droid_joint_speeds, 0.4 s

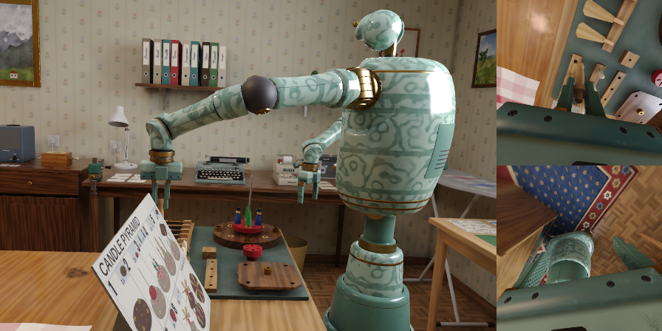R joints 75 36 -114 100 -132 71 -126, 371 -173 85, 0 1 -100, 0 -100 -1, 110. L joints 77 73 -98 62 119 -80 -29, 390 618 187, 0 1 -100, -64 -77 -1, 19. Torso joints 455. Base. Camera -486 1351 483, 61 -78 -15, -78 -62 5

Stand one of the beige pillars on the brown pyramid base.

[0.00, 0.00, 0.00, -0.01, 0.01, 0.00, -0.01, 0.00, 0.16, 0.42, 0.07, 1.30, -0.29, -0.27, 1.25, 1.00, 0.000, 0.000, 0.000, 0.000]
